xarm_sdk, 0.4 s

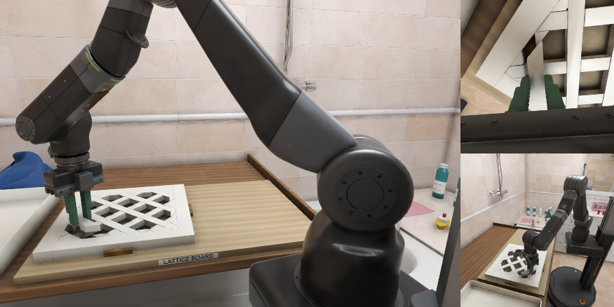R 433 440 881, 0 0 -100, 63 -78 0, 21. Base. Camera -267 312 1201, 92 -31 -26, -32 -95 1
arm.set_servo_cartesian([433.3, 440.4, 880.6, 179.9, -0.1, 38.8])
arm.set_gripper_position(161)
base.move(0.0, 0.0, 0.0)

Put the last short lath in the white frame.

arm.set_servo_cartesian([431.2, 452.3, 872.0, 180.1, -0.1, 39.3])
arm.set_gripper_position(1)
base.move(0.1, 0.1, 0.0)
